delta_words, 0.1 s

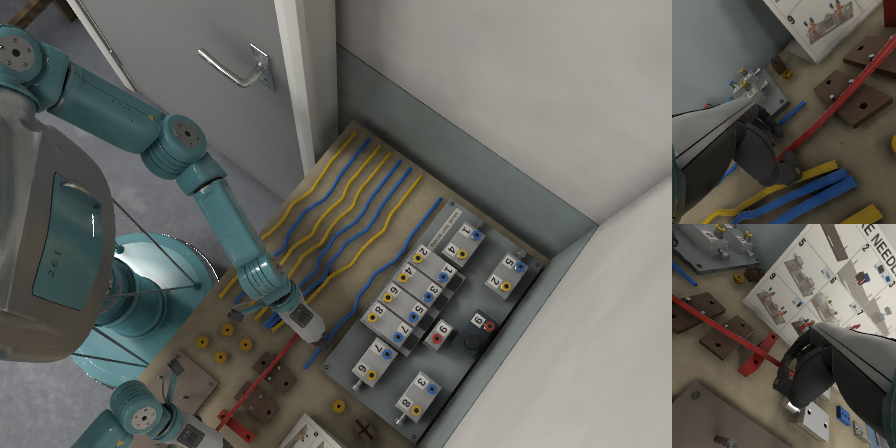R -250 1353 -50, 0 100 0, 80 0 -60, 0, tips 17 41 105, 19 56 108, 7 45 63. L -75 1407 151, 0 100 0, -78 0 62, 15, tips 17 -26 106, 17 -68 108, 6 -44 74. Base. Camera 1406, -1 97 26, 100 1 0

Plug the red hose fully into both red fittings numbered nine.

R right 0t505526478i506474477m500500500 L right 1 down 4 tipaway 0 close 7t500494498i501505498m500500497 B500500500
